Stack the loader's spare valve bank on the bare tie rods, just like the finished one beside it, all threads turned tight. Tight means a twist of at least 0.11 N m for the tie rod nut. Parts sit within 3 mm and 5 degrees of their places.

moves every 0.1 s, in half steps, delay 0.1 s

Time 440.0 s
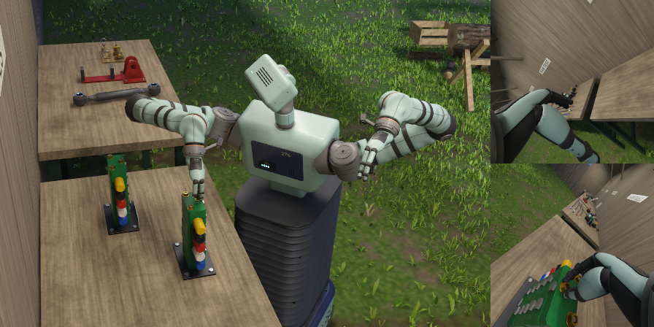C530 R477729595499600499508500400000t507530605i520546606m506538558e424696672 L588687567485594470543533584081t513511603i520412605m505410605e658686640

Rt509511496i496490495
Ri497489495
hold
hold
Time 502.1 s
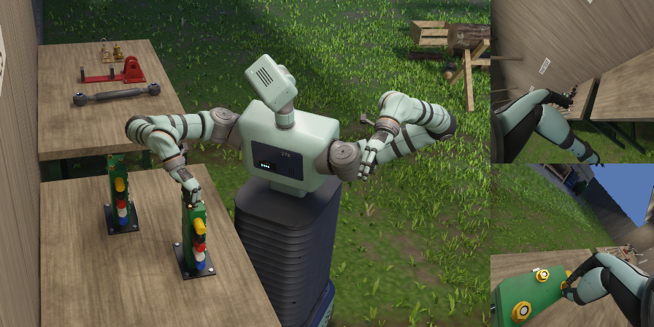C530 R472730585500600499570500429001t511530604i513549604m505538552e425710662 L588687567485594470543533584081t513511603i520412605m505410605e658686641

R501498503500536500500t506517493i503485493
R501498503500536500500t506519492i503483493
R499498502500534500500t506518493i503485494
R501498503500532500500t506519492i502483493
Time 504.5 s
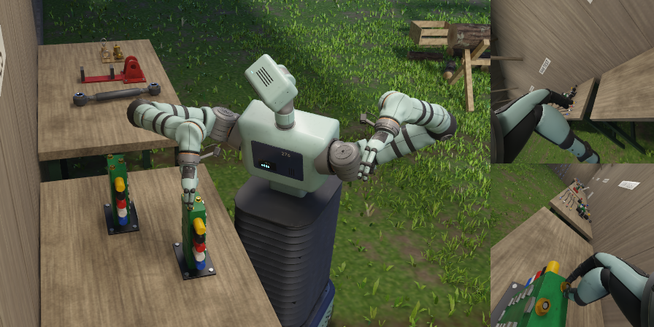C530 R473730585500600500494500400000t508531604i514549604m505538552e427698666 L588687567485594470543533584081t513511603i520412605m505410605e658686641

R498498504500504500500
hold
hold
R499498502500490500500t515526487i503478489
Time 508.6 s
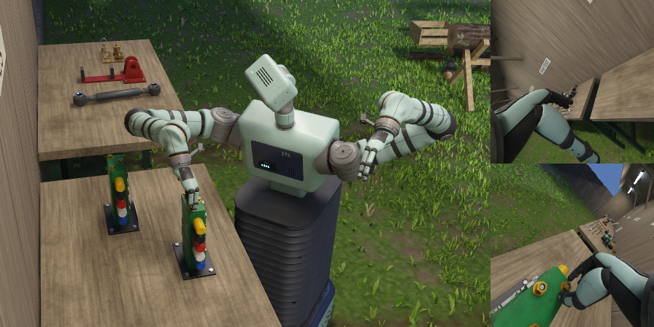C530 R473730585500600500544500410013t513522604i513558606m505536562e424706665 L588687567485594470543533584081t513511603i520412605m505410605e658686640

R498500504500486500500
R499500502500490500500t499499501
hold
R499500502500498500500t498498501
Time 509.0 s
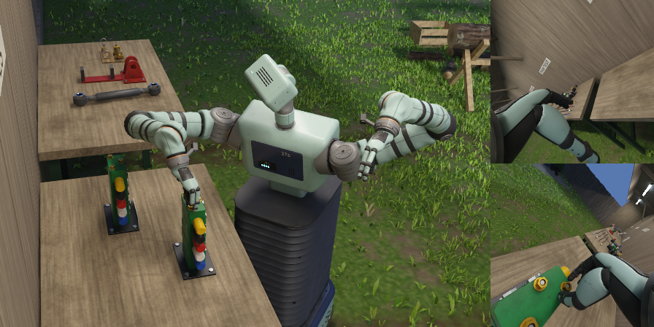C530 R473730585500600499554500416013t514522604i513558606m505536562e424708665 L588687567485594470543533584081t513511603i520412605m505410605e658686641

Rt498498500
hold
Rt498500500i500498500
Rt499504500i500494500
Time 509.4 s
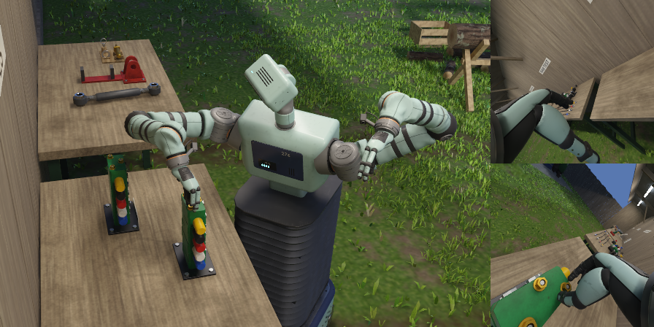C530 R473730585500600500555500416013t513521605i513558606m505536562e424708664 L588687567485594470543533584081t513511603i520412605m505410605e658686640

hold
Rt499505500i500494500
Rt500505500i500498499
Rt499506500
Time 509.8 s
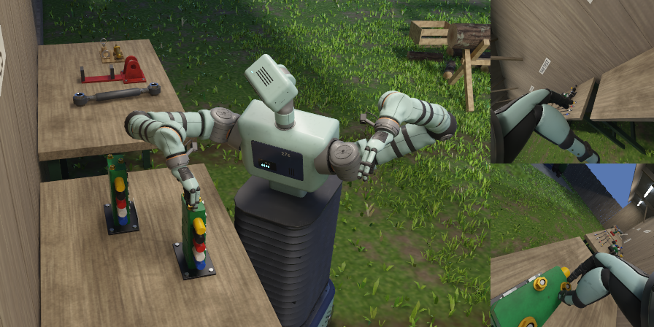C530 R473730585500600500554500416010t513524605i513555606m505536562e424708664 L588687567485594470543533584081t513511603i520412605m505410605e658686640

Rt499506500i500499499
Rt499507500
Rt500507499
Rt501508497i501494498
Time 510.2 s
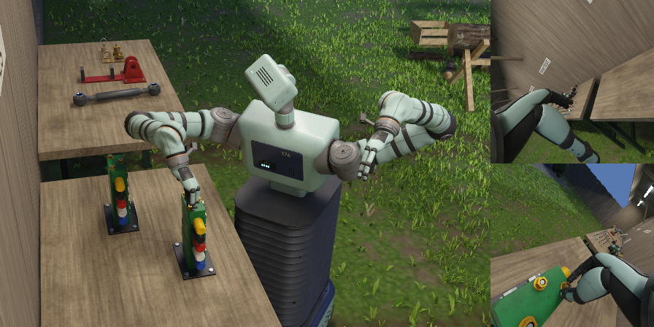C530 R473730585500600500555500416005t513528605i513554605m505536562e424708664 L588687567485594470543533584081t513511603i520412605m505410605e658686640

Rt502519492i503483494m500500498
Rt503529485i505474488m500500497
Rt504531483i505473486
Rm500500497
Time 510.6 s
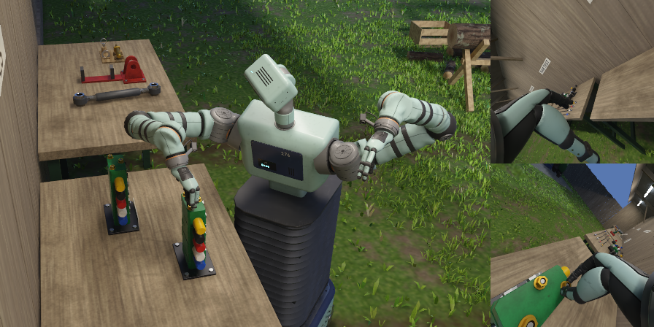C530 R472730585500600500555500416000t513531604i513550604m505536561e424708664 L588687567485594470543533584081t513511603i520412605m505410605e658686640

Rt504530484m500500497
hold
Rm500500497
hold
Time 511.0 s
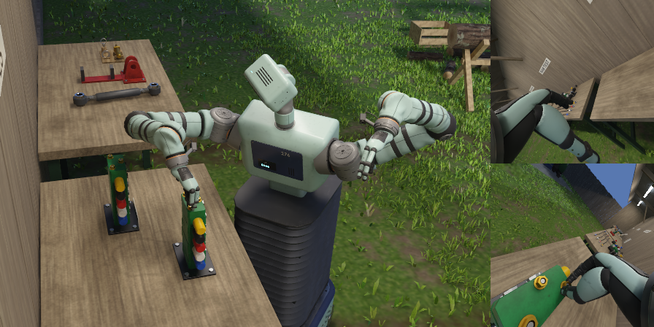C530 R472730585500600500555500416000t513531604i514550604m506537557e424708665 L588687567485594470543533584081t513511603i520412605m505410605e658686640

hold
R502500501500510500500m500500498
R502500501500520500500
R502500501500526500500
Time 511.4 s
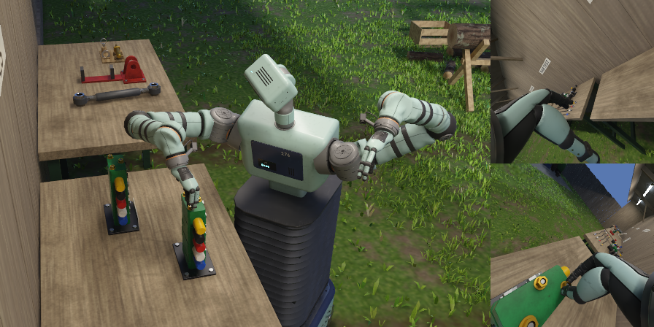C530 R472730585500600500552500415000t513531604i514550604m506537555e424707665 L588687567485594470543533584081t513511603i520412605m505410605e658686640

R500500500500530500500m500501499
R500500500500534500500
R500500500500536500500
R500500500500536500500
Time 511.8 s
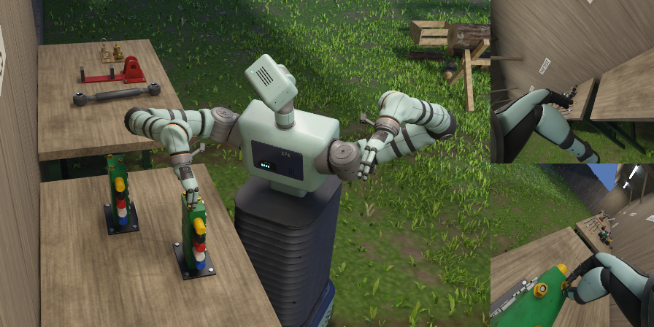C530 R473730585500600500533500406000t510531604i514550604m506537553e424704666 L588687567485594470543533584081t513511603i520412605m505410605e658686640

R500500500500536500500t510530484m500500499
R498500499500536500500
R497498501500536500500
R497498501500534500500
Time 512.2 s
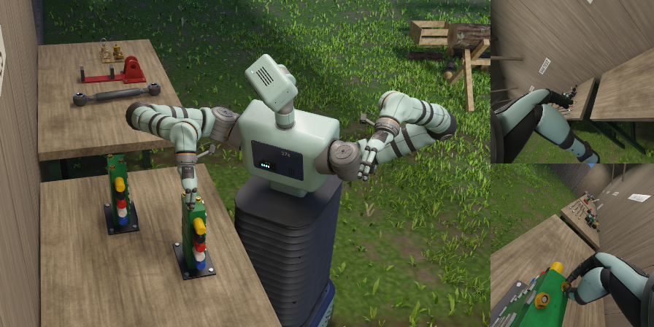C530 R473730585500600500507500400000t508532604i515550604m506538553e426700666 L588687567485594470543533584081t513511603i520412605m505410605e658686640

R497500501499532502500t513530484i504475487
R499498502499530502500
R497498501500528500500
R497500501500524500500
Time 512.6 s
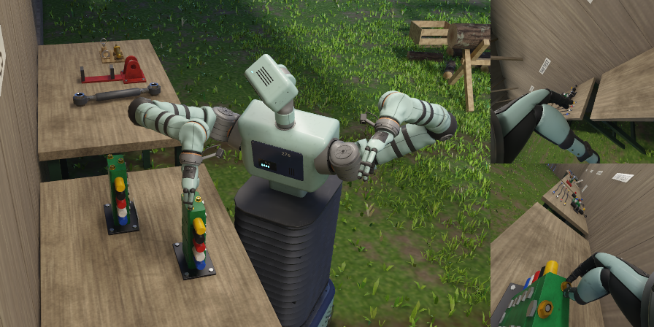C530 R473730585500600499484499401000t508531604i514550604m506537552e428696665 L589687567485594470543533584081t513511603i520412605m505410605e658686640

R497500501500520500500t513530483i505476487
R497500501500516500500
R497500501500512500500
R497498501500510500500
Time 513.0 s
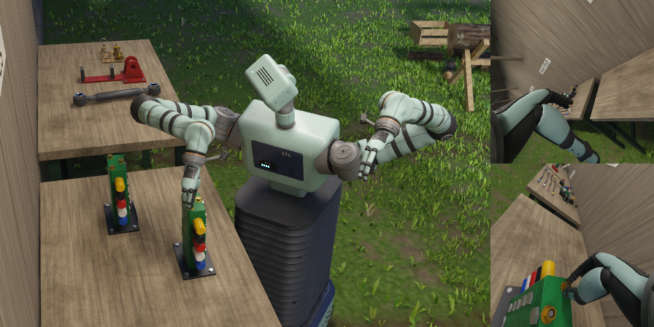C530 R473730585500600499469499405000t509531604i514550604m506537552e430693663 L589687567485594470543533584081t513511603i520412605m505410605e658686640

Rt514531483i505476488
hold
R499498502500502500500
hold
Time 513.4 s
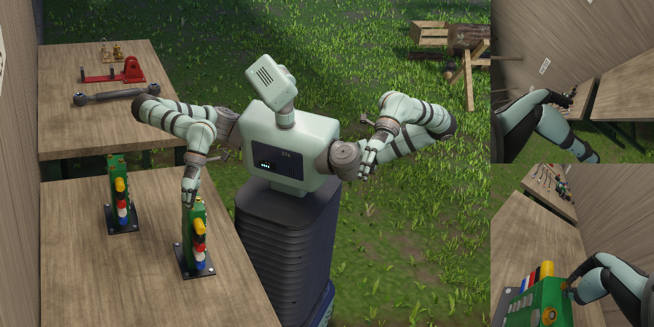C530 R473730585500600500465499406000t509531604i514549604m506537552e431692663 L588687567485594470543533584081t513511603i520412605m505410605e658686640

hold
R499498502500494500500t514528485i504479490
R499498502500486500500t513524489i503484493
R499500502500482500500t512521491i502487495
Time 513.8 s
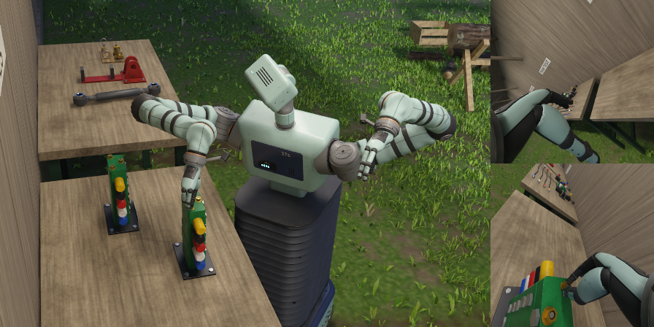C530 R473730585500600500467500406000t511531604i513549604m506537552e431693663 L588687567485594470543533584081t513511603i520412605m505410605e658686640

R499500502500482500500t509518493i501488496
R500500500500484500500t508516494i501490496
R500500500498488499500t506515495i501490497
R500500500498494499500t505514495i501491497
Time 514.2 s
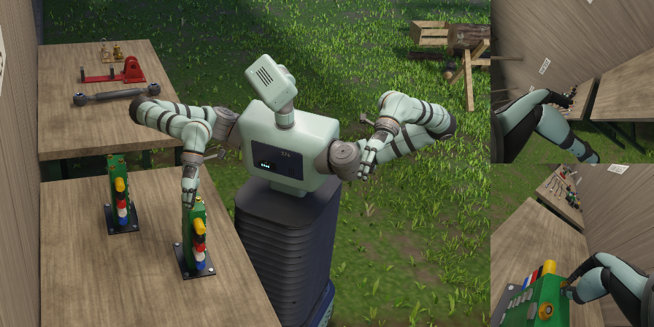C530 R472730585499600500479500402001t514530604i513551604m506537552e429695664 L588687567485594470543533584081t513511603i520412605m505410605e658686640

R500500500500498500500t504513496i501492498
hold
Rt504512496i501493498
R499498502
hold
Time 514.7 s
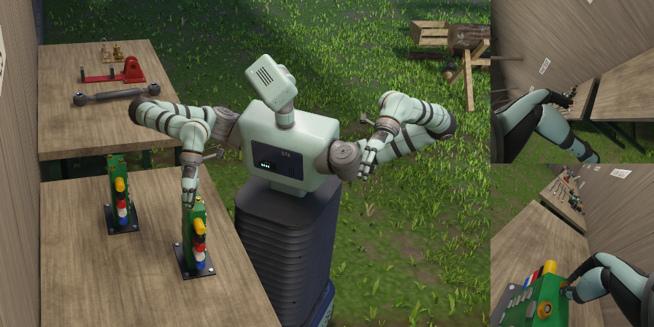C530 R472730585500600500482500402002t515530605i513551605m506537552e428696665 L588687567485594470543533584081t513511603i520412605m505410605e658686640

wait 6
Rt503511496
Rt501505499i500496499
R502500501t500499500i500501500
hold
Rt501498500i500502500
Rt501498500i500502500
Rt501496500i500504500
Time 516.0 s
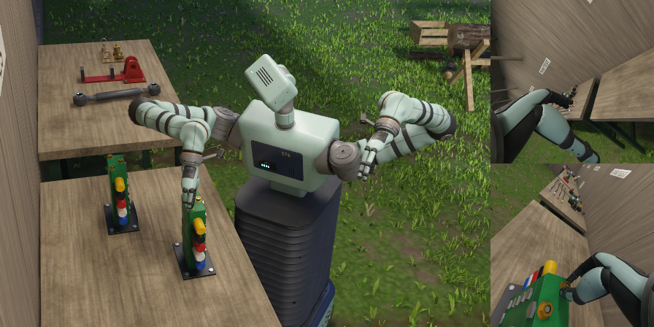C530 R472730585500600500482500402004t514528605i513553605m506537552e428696665 L588687567485594470543533584081t513511603i520412605m505410605e658686640

Rt500491500i500505500m500499504
Rt500490500m500498506
Rt499490500m500498506
Rt499492500m500500505
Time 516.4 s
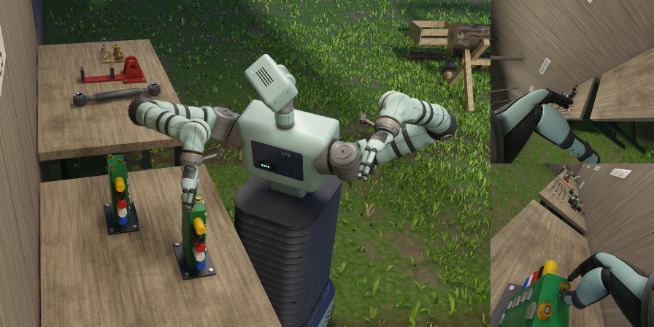C530 R473730585500600500482500402012t514522604i513557605m506536557e428696665 L588687567485594470543533584081t513511603i520412605m505410605e658686640

Rt499494500m500501504
Rt499496500m500501503
Rt499497500
R499498502t498498500m500500501
Rt498499501
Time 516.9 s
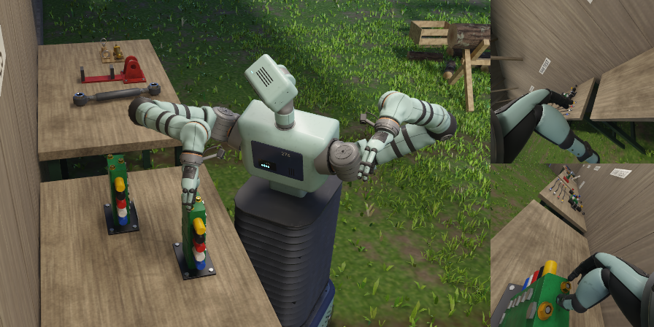C530 R473730585500600500482500402018t513517604i513558605m506536562e428696665 L588687567485594470543533584081t513511603i520412605m505410605e658686641

Rt499500501
Rt499501501
Rt499502500
Rt499502500
R499490502t499503500
R499478502t499503500
R497474512500494500500t500502500
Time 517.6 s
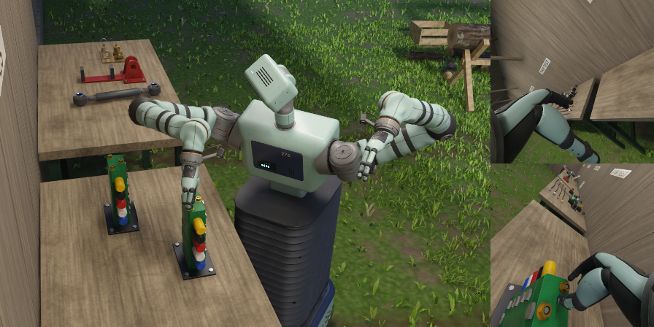C530 R472729585500600500482500402016t512519605i513558605m506536562e428695665 L588687567485594470543533584081t513511603i520412605m505410605e658686640

R494482524500486500500t501501500
R489490535500480500500
R486494542498476499500
R486498546501474498500
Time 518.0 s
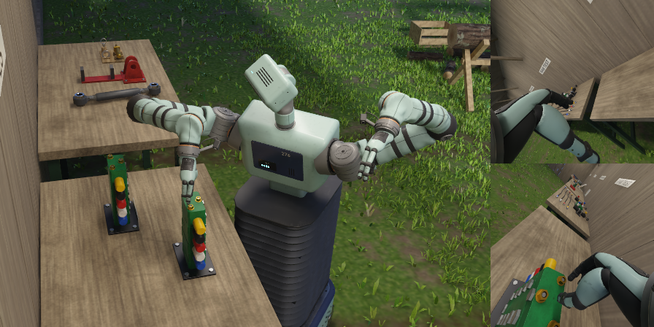C530 R471726590499600500494499400014t512520605i513558605m506536562e426695669 L588687567485594470543533584081t513511603i520412605m505410605e658686641

R487500544501474498500
R490500537500476500500
R491498531500480500500
R491500525502486501500
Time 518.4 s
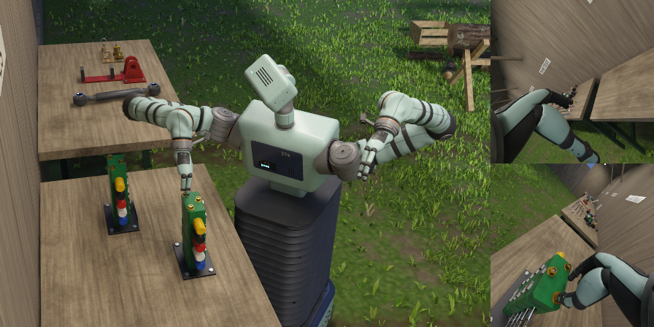C530 R468726598500600499513499401014t513520605i513558605m506536562e421698678 L588687567485594470543533584081t513511603i520412605m505410605e658686641

R496504518503490499500
R498506510
hold
hold
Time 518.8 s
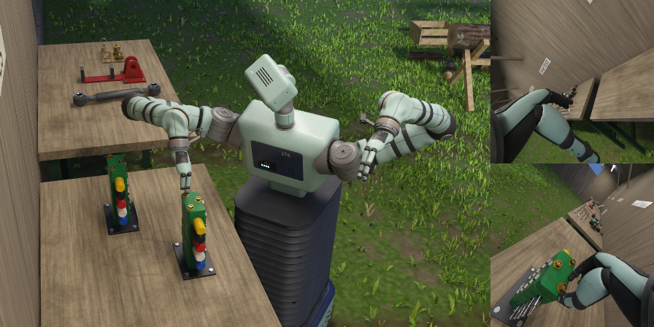C530 R467728601500600500519500402014t512520605i513558605m506536562e419700682 L588687567485594470543533584081t513511603i520412605m505410605e658686640

R501496503500498500500t500501500i499501501
R501500503500492500500i499500501
R499502502500484500500i500499500
R500504500498478499500
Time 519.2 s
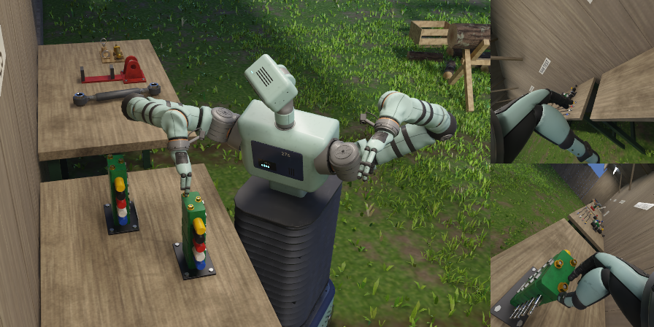C530 R467728601500600500523500403014t513521605i512559606m506536562e419700682 L588687567485594470543533584081t513511603i520412605m505410605e658686640

R502506501498474499500
R501506503499476502500
R501504503499478502500
R501502503500482500500
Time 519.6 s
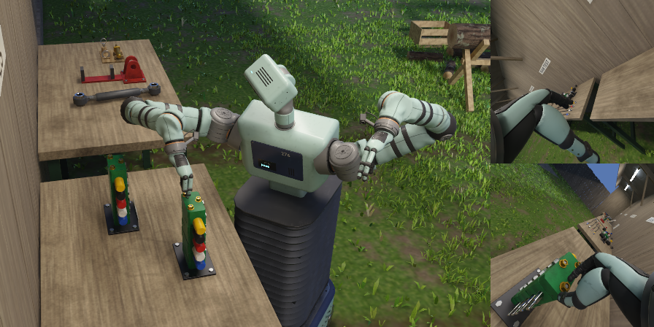C530 R467730601500600500540500408013t513521605i513557605m506536562e418703682 L588687567485594470543533584081t513511603i520412605m505410605e658686640

R499500502500488500500
R499500502500494500500
hold
hold
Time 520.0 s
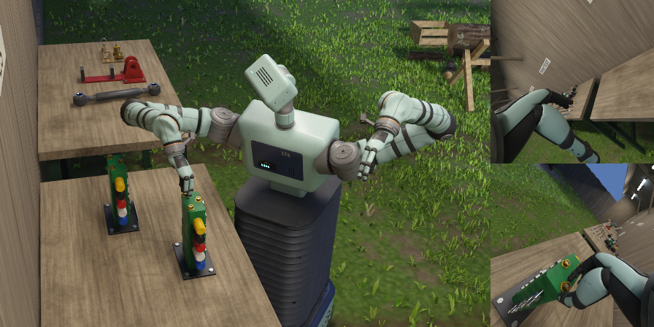C530 R467730601500600499547499412013t513521605i513557605m506536562e418705681 L588687567485594470543533584081t513511603i520412605m505410605e658686641

hold
R499500502502502501500
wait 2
R499502502500500500500
Ri499501501
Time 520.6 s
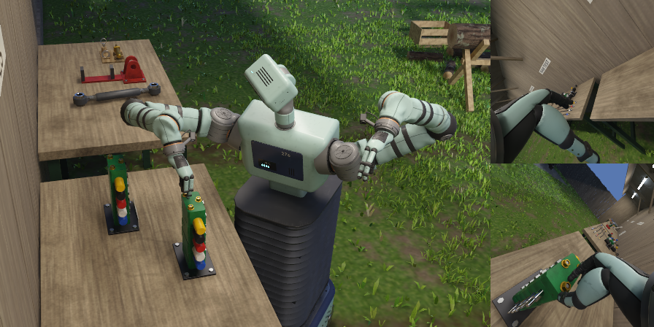C530 R467730601500600500547500412013t513521605i513557605m506536562e418705681 L588687567485594470543533584081t513511603i520412605m505410605e658686640

Rt500503500i499499501
Rt500506500i500496500
R499502502i500494500
Rt500506500i501493500
Rt500505500i501493500
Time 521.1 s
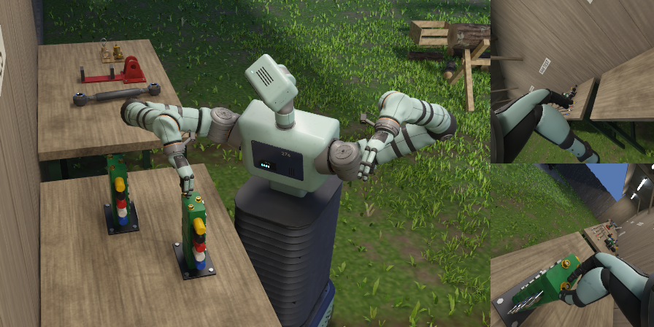C530 R468730601500600500547500412008t513525605i512556606m506536562e418705681 L588687567485594470543533584081t513511603i520412605m505410605e658686640

Rt500500499i501491499
Rt500500499i501491499
Ri501491499
Rt501508498i502491497
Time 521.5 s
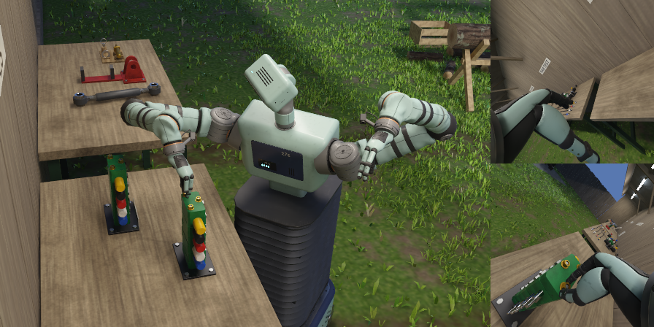C530 R468730601500600500547499412005t513526605i513551607m506536562e418705681 L588687567485594470543533584081t513511603i520412605m505410605e658686640

Rt502521493i504480491m500500498
Rt503531486i506471483m500500497
Rt504532484i507469481
Rt503531485i507469482m500500497
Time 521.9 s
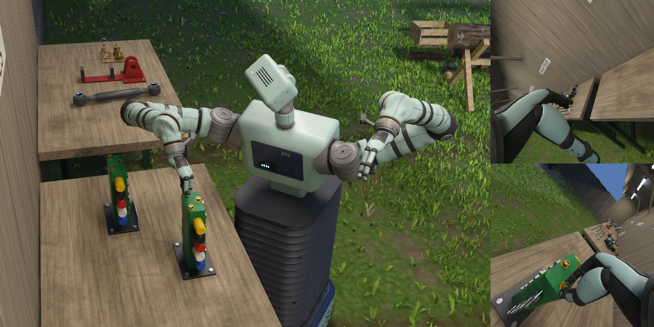C530 R467730601500600500547500412001t514528604i513548606m506536560e418705681 L588687567485594470543533584081t513511603i520412605m505410605e658686640

Rm500500497
hold
Rt503531484m500500497
hold
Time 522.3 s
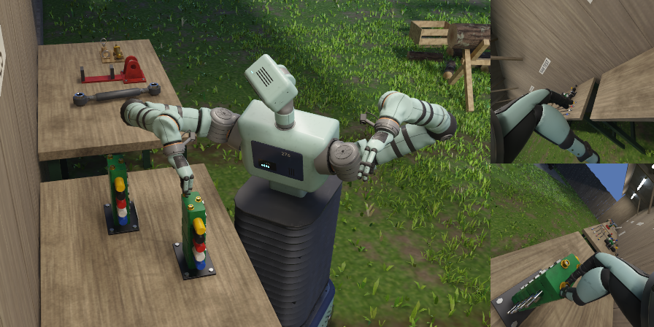C530 R467730601500600500547500412001t513529604i513548606m506536557e418705681 L588687567485594470543533584081t513511603i520412605m505410605e658686640

hold
R500502504502510501500m500500498
R500502504502520501500
R498502504500526500500
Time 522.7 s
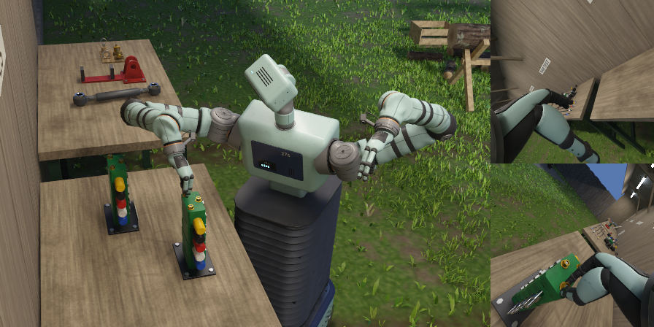C530 R468730601500600500544500410001t513529604i513548606m506536555e418705681 L588687567485594470543533584081t513511603i520412605m505410605e658686640

R498502504500530500500m500501499
R498502504500534500500
R499502502500536500500
R497502503500536500500t508530484
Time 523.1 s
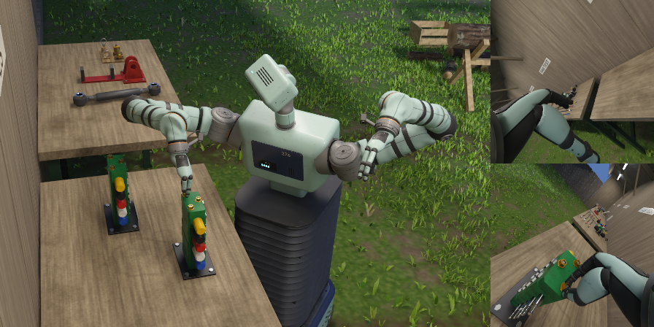C530 R468730601500600500524500403001t510529604i513548606m506537553e419702682 L589687567485594470543533584081t513511603i520412605m505410605e658686640

R497502503500536500500
R497502503502536501500
R497502503502536501500t511530485i506471483
R497502503500536500500
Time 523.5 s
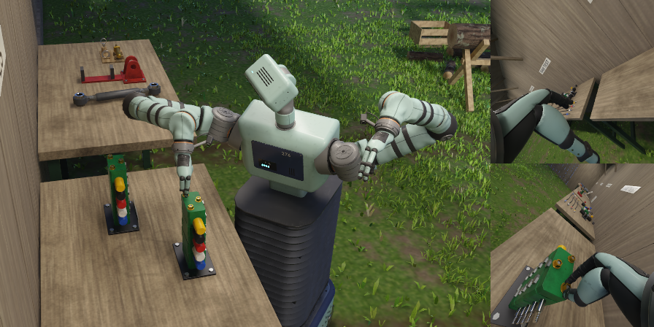C530 R468730601500600500498500400000t508530604i514547606m506537553e420698681 L589687567485594470543533584081t513511603i520412605m505410605e658686640

R496502505500536500500
R496502505500534500500
R498502504500530500500t512531484
R498502504502528501500
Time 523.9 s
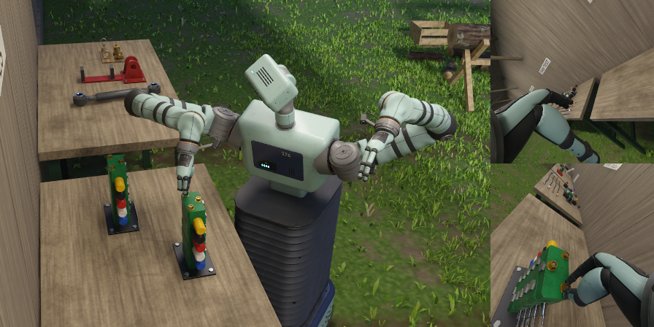C530 R468730601501600500472500404001t509529604i514547605m506537553e423694678 L589687567485594470543533584081t513511603i520412605m505410605e658686640

R498502504502526501500
R498502504500522500500
R498502504499518502500
R500502504500516500500
